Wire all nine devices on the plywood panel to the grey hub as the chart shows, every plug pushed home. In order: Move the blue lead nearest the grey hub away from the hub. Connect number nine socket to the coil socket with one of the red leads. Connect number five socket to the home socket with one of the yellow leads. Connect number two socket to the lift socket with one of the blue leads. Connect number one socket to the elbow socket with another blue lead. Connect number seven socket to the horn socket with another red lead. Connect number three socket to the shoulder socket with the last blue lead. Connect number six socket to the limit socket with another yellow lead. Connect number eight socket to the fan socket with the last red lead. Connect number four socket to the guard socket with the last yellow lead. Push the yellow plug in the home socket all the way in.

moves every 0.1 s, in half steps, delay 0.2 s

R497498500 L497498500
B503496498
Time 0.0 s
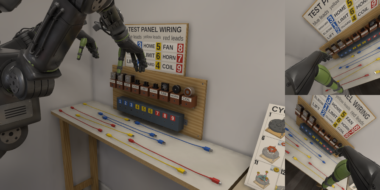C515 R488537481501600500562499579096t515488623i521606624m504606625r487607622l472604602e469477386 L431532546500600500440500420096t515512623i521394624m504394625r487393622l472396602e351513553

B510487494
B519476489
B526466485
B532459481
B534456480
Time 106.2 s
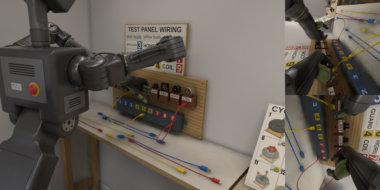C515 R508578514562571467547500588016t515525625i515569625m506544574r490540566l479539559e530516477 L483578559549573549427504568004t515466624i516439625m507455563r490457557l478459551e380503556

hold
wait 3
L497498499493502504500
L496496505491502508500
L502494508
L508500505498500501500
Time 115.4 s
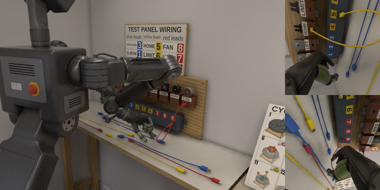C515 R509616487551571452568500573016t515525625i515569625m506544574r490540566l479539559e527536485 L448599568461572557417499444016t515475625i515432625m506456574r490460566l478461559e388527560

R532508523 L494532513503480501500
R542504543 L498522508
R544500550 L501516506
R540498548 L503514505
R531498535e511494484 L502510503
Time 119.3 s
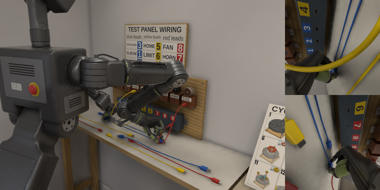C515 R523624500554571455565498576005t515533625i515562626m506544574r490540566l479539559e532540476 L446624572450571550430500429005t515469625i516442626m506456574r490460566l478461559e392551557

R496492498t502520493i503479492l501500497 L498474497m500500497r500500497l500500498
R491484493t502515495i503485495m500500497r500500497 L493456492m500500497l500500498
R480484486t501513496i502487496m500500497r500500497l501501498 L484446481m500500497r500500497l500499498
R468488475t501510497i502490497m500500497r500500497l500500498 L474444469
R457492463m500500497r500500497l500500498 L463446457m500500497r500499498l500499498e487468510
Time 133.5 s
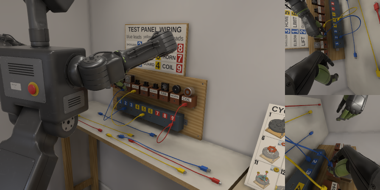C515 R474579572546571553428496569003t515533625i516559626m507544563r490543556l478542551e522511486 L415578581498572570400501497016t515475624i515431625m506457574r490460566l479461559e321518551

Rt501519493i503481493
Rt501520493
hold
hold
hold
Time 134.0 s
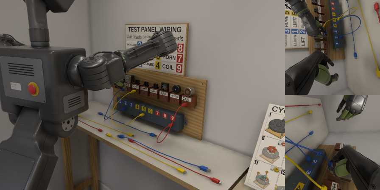C515 R474579572546571553428496569003t514534625i516559626m507545563r490543556l478542551e522511486 L415579581498572570400501497016t515475624i515431625m506457574r490460566l479461559e321518551

R508498502499498498500t502524491i505476490
R515498505497496499500t504536483i507465481m500499501r500500501
R517498506497498499500t505542477i509459474
R517500506498498497500i509459474r500500499
R519500508r500500499
R522500510501500497500m500501499
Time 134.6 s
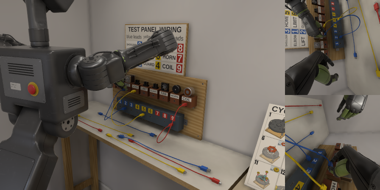C515 R475579573545572552426497567002t514535624i516559626m507545563r490543557l478542551e522510486 L415578581499572570400501497016t515475624i515431625m506457574r490460566l479461559e321518551

R524502509499500498500
R526502508
R523504512
R521506515501504497500t504538479
R522502517t506539478
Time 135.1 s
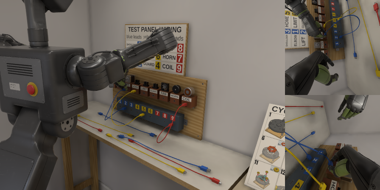C515 R476579573544572553424499565001t515537624i516561626m507545563r490543556l478542551e522509485 L415578580499571570400501497016t515475624i515431625m506457574r490460566l479461559e321518551

R524498516
R523500514
R516504507
R508502502502504499500
R500500500503504501500
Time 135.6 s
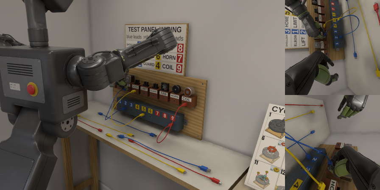C515 R477579574545572552424499565001t517537624i516561626m507545563r490543556l478542551e522509485 L415578581499572570400501497016t515475624i515431625m506457574r490460566l479461559e321518551

R500498500
hold
R503498501502502499500
hold
hold
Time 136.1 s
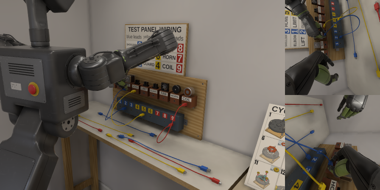C515 R476579574545572553425499566001t516537624i516561626m507545563r490543556l478542551e522510486 L416579581498572570400500497016t515475624i515431625m506457574r490460566l479461559e321518551

Rt504531485i506466483
Rt501511496i502487496
Rt500499500i500501500
Rt500497500i499503500
Rt500496500i499505500
Rt499490500i499509499m500498504r500498503l501498502
Ri499506499m500499504r500497504l500499503
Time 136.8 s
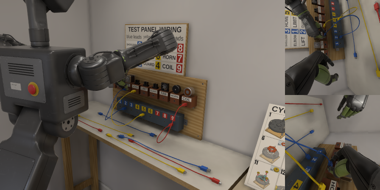C515 R476579574546572553426498567005t516534624i516562626m507545563r490543556l478542551e522510486 L415579581498572570400501497016t515475624i515431625m506457574r490460566l479461559e321518551

Rt500495500i500502500m500499507r500500505l500498506
R496494493t500499500i500499500m499500506r500499504
R484476477m499500506r500500502l500500503
R474460460501504497500m500499503r500500502l501500502 L501500497501498502500
R483468445501516497500m500500502r500500502 L507510496501490502500
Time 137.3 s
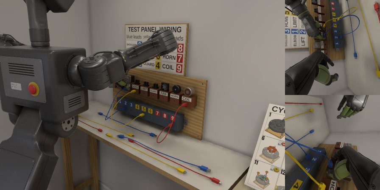C515 R476578574546571553426498567016t515525624i515569626m507544570r490541562l478539557e522510486 L416579581498572570400501497016t515475624i515431625m506457574r490460566l479461559e321518551

R498486438500530500500m500500502r500499503 L515522493502484499500
R511498437498536501500r500500502l500500501e494488501 L519528496501482497500
R515504440498538501500r500500502 L519528496500482500500
R517506443500538500500 L517530494500482500500
R523508444500538500500 L517532494500482500500
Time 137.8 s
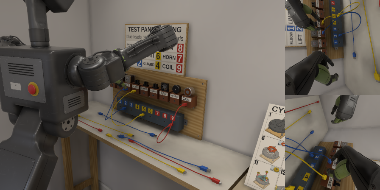C515 R474573560555571543440499580016t515525624i515569625m506543574r490540565l479539559e522505484 L418583580491571570401501487016t515475624i515431625m506457574r490460566l479461559e328520555

R530514449499538498500 L517534494500482500500
R535518453499538498500 L519536493500482500500
R541520455499538498500e496510509 L519540493502482499500e561526517
R543524455500538500500e500512507 L520540495503482501500
R546528456500538500500 L522540494501482502500
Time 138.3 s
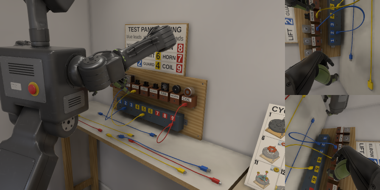C515 R482576545567572521472498596016t515525624i515569625m506543574r490540566l478539559e521507486 L422593580479572567405500470016t515475624i515431625m506457574r490460566l479461559e342527562

R549534457499538498500 L525538495500482500500
R549538457499538498500 L525540495500480500500
R550540459499538498500 L524538497500480500500
R548544464500536500500e509534499 L523532503500480500500
R544546469502536499500e507532503 L521524508500482500500
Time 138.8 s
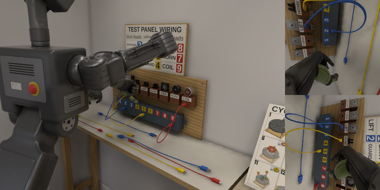C515 R495585532570572496508499600016t515525624i515569625m506543574r490540566l478539559e523513487 L428605579467571562412500453016t515475624i515431625m506457574r490460566l479461559e359536564

R539546472501538497500 L521516515500482500500
R535548477499538498500 L518510522502482499500
R531550481500536500500 L514506527502482499500
R529550483500536500500 L513500530500482500500
R527546486500534500500 L512498528499484498500
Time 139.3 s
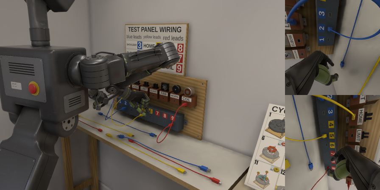C515 R507599523564571471542498591016t515525624i515569625m506543574r490540566l478539559e525524487 L434611582456571555422500437016t515475624i515431625m506457574r490460566l479461559e371543563

R522540487500530500500 L509498527500488500500e520498498
R515526491500520500500 L506498517500492500500
R509512495500510500500e498504504 L502496508502494499500
Re496496505 L499496503
hold
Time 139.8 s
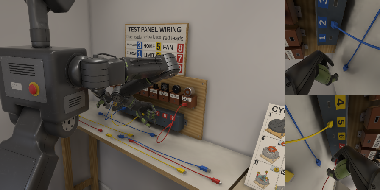C515 R514611519553571454567499574016t515525624i515569625m506543574r490540566l478539559e525534487 L437612589449571548431500427016t515475624i515431625m506457574r490460566l479461559e377544562

R496498498
hold
R499498498
hold
hold
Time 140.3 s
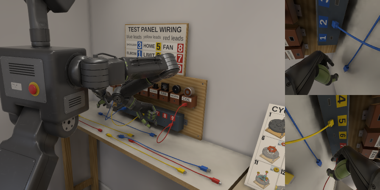C515 R514612518552572453568499574016t515525624i515569625m506543574r490540566l478539559e525534488 L437612590448571548432500427016t515475624i515431625m506457574r490460566l479461559e377544562

hold
hold
R496498500 L496498500
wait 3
R496524500 L496524498500502500500
R493548500499498498500 L495550499498504501500
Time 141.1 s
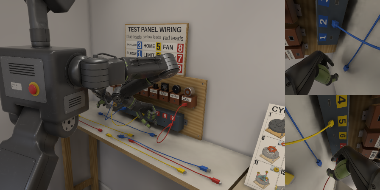C515 R514612519552572453568499574016t515525624i515569625m506543574r490540566l478539559e525534488 L436612590448571548432500427016t515475624i515431625m506457574r490460566l479461559e377544562

R493548500 L495552499
R496536500 L496538498
R497526499 L498526497
R498518497 L499518498
R499510498 L499508498
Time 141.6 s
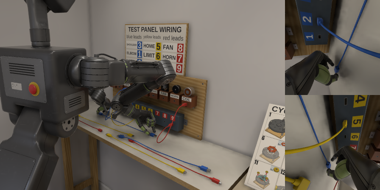C515 R513623519553571453567499574016t515525624i515569625m506543574r490540566l478539559e522541490 L436623590449571548431499428016t515475624i515431625m506457574r490460566l479461559e377550561

hold
R499502498
Li500501500
Rt502505500i501496500 Lt501496500i500505500
R499498498i500496500 L497498499
R499496498i500495500 L497496499t501495500i501506500
Rt501504500i500495500 Lt501496500i501506500
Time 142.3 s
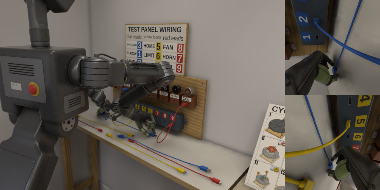C515 R513624519553571453567498574015t514525624i515568625m506543574r490540566l478539559e522543491 L436624590449571549431500428015t514475624i515431625m506457574r490460566l479461559e378552561

R499496498t501504500i501495500 Lt500496500i500505500
Ri501495500 Lt500497500i500506500
Rt500504500i500495500 Lt500496500i501506500
Rt500499500i500498500 Lt500498500i500504499
Rt501504499i501495498m500500499r500500499 Lt501492497i502509496m500500499r500500499l500499499
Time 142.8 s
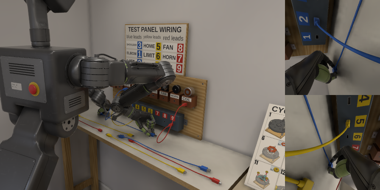C515 R513624519553571453567499574005t515532624i516562626m506543574r490540566l478539559e522543491 L436624590449571549431500428005t515468624i515439626m506457574r490460566l479461559e378552561

R498494497t501509497i502491496m500500497r500500497l500500498 L497492499t501485495i502514494m500500497r500500497l501500497
R494470494t501513496i502489496l501500497 L496470493t501490497i501508497l501499497
R491440493500498500500t501513496m500500497r500500497 L493450485500504500500t501493498i501506498m500500497r500500497
R493416497500488500500i501489496m500500497r500500497l501501498 L495454475499514498500m500500497r500500497l501500498
R500404500500478500500m500500497r500500497l501500498 L497472467499524498500m500500497l500500498
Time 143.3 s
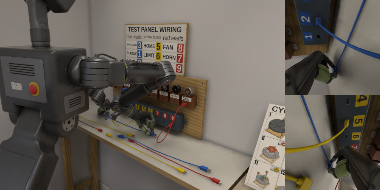C515 R513621518553571453567499574003t515533624i516559625m506543572r490540564l479539558e523541490 L435622589449571549431499428004t515468624i516442625m506457571r490460563l479461557e377550561

R499404505500474500500t502513496i502488496m500500497r500500497l500500498 L500486465502532499500m500500497r500500497l500500498
R493412509500472500500t502515495i503486495m500500497r500500497l500500498e510432473 L502492468502536499500
R480426510499472498500t502516495m500500497l500500498e501446483 L503490477499536498500m500500497r500499498l500499498
R465438512499474498500i502485495m500500497r500501497l500501498e494460494 L502488485497538499500e464474503
R454448516500476500500m500500497l500501498e486466511 L503482493499538498500m500500497r500499498
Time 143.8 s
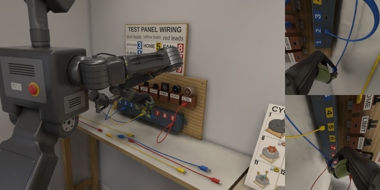C515 R512597520561572465551499586003t515533624i516559625m506544568r490540560l479540554e528524483 L436615582463571560416501446004t515468624i516441625m507456567r490460559l479460554e369545563

R448458517500476500500 L503482498499536498500t501492498i501507498m500499498l500499499
R445466517499476498500m500501498r499501499l500501499 L503486501499536498500r500499499
R448468517500476500500 L504488500500538500500
R449468519500476500500 L503488498500538500500t501491497i502510497r499499499
R450472518500474500500r500502499 L505490497499538498500t500493498i501508498m500500499r499499499
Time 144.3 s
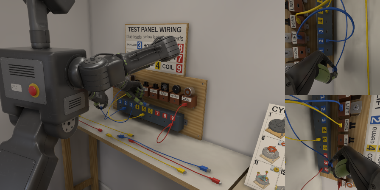C515 R500584525568571481529499596003t515534624i516559625m506544563r490541557l478541551e524516486 L438611580486572568402501479004t515467624i516441625m507455564r490459557l478459552e358539564

R456474520500474500500e482476509 L507494496499536498500t501491497i501509497l500500499
R460476522500474500500e483474506 L510496497499536498500t501489497i501511496r500499499
R462478523500474500500 L513496495499538498500t501491498i501509497
R467480522500474500500 L516496495499538498500t501492498i501507498
R473482525501472502500 L521498497499538498500t501490497i501509497
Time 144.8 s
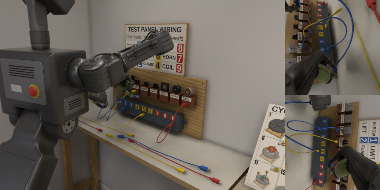C515 R487577532571570498504499600003t515534624i516559625m506545563r490543556l478542551e518510489 L441610580512572568401502515004t515467624i516441625m507455563r490458556l478459551e348535563

R479484527499470503500 L528498500499536498500t502488496i502511496
R489488528498470501500 L536498502500536500500t501487496i502512496
R494492529500470500500 L542498503500538500500t501489497i502511497
R499494529501472502500 L540496504497534499500t501491497i501509497
R499494526501476502500 L535496504499530498500t501489497i501511496
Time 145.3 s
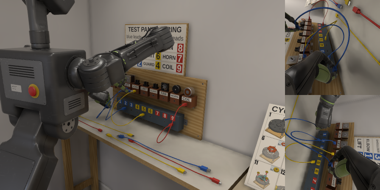C515 R480572540569571516477500597003t515534624i516559625m506545563r490543556l478542551e519507487 L449609580536572559413503549004t515467624i516441625m507455563r490457556l478459551e350532563

R499496517500482500500 L527496502499520498500t501491498i501509497
R498496508500490500500 L514498501500510500500t501493498i501506498
L504498500500504500500
R499498498 Lm500500501
Re500498500 Li501507498r500500501l501500501
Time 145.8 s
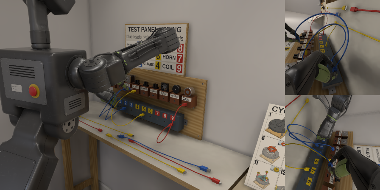C515 R480572547564571529459500591003t515534624i516559625m506545563r490543556l478542551e524508482 L458609581549573549427504568004t515467624i516441625m507455563r490457556l478459551e358531564

hold
hold
hold
R499498498
hold
hold
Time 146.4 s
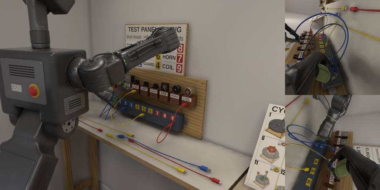C515 R479572547564571529459500591003t515534624i516559625m506545563r490543556l478542551e524508482 L458609581549573548427504568004t515467624i516440625m507455564r490457557l478459552e358531564

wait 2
L502500503503504501500
L505502509504508500500
Rt503515495 L507502508503506501500
L510500505
L509500504
L508500502
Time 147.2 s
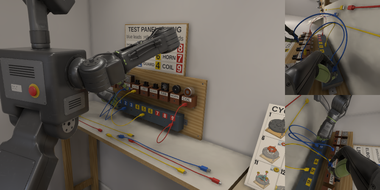C515 R479572547564571529459500591003t515534624i516559625m506545563r490543556l478542551e524508482 L459610582551572548430502571004t515467624i516440625m507455564r490457557l478459552e359532564

L507498503
L505498504
Li501508497
L501498502t500492498i502510497r500500499
Lt500490497i502512496m500500499l500500499
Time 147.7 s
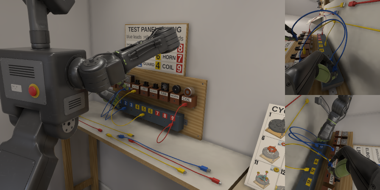C515 R479571547564571529459500591003t516534624i516559625m506545563r490543556l478542551e524508482 L461610583550572548430502571004t516467624i516440625m507455564r490457557l478459552e362532564

Lt500488496i502513495
Lt500486496i502514495
Lt500484495i503516494
hold
hold
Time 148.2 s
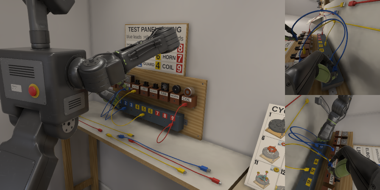C515 R479572547564571529459500591003t516534624i516559625m506545563r490543556l478542551e524508482 L461610584550572547430502571004t516467624i516441625m507455563r490457556l478459551e362532564

L503498505501502502500t501474489i504525488m500500501l500500501
L506498510502504503500t504462480i507537478
L508496514504504502500
L508498514t504462480i508538477l501500500
L508498516504502502500m500500499
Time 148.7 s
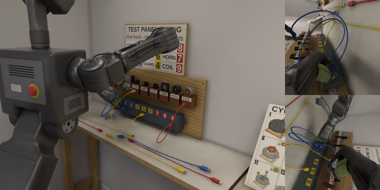C515 R479571547564571529459500591003t516534624i516559625m506545563r490543556l478542551e524508482 L462610584550573547431501572002t516466623i516441625m507455563r490457556l478459551e364531564

L510498520t503463480
L509498523
L507500519503498501500
L506502517
L509502515t502465481
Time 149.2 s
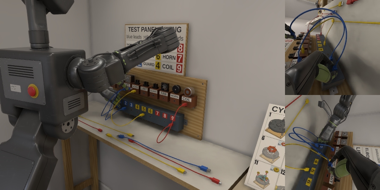C515 R479571547564571529459500591003t516534624i516559625m506545563r490543556l478542551e524508482 L463610586550573546433499574001t517464623i516441625m507455563r490457556l478459551e367531564

L512498516t503464480
L513496518
L510498517
L507500515
L504498507
